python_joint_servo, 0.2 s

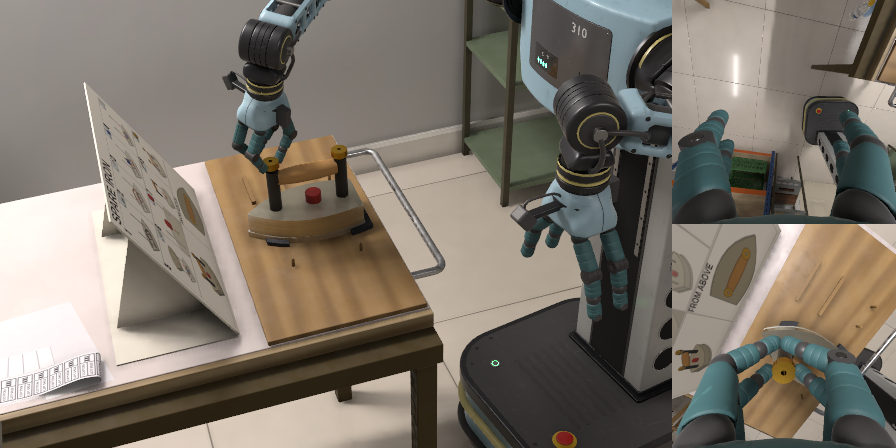R joints 102 32 -103 76 -88 89 22, 572 -204 157, 7 -15 -99, -93 -37 0, 0, tips 19 -10 128, 19 4 126, -19 18 131, -19 -18 130. L joints 148 76 -129 102 106 -105 113, 412 410 278, 0 0 -100, 0 -100 0, 112, tips 19 66 131, 19 -66 131, -19 -66 131, -19 66 131. Torso joints 580. Base. Camera 1033 1129 1057, -32 -73 -60, -90 44 -6
right.servo_j([1.774, 0.554, -1.797, 1.329, -1.534, 1.555, 0.377])
right.gripper.move(0.000)
right.move_thumb(0.019, -0.010, 0.128)
right.move_index(0.019, 0.004, 0.126)
right.move_middle(-0.019, 0.018, 0.131)
right.move_ring(-0.019, -0.018, 0.130)
left.servo_j([2.587, 1.335, -2.252, 1.775, 1.842, -1.837, 1.970])
left.gripper.move(0.112)
left.move_thumb(0.019, 0.066, 0.131)
left.move_index(0.019, -0.066, 0.131)
left.move_middle(-0.019, -0.066, 0.131)
left.move_ring(-0.019, 0.066, 0.131)
torso.move(0.580)
base.move(0.000, 0.000, 0.000)

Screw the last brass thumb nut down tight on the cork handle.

right.servo_j([1.764, 0.502, -1.799, 1.232, -1.452, 1.646, 1.066])
right.gripper.move(0.001)
right.move_index(0.019, 0.003, 0.125)
right.move_middle(-0.019, 0.003, 0.125)
right.move_ring(-0.019, -0.004, 0.125)
left.servo_j([2.586, 1.334, -2.252, 1.773, 1.842, -1.836, 1.969])
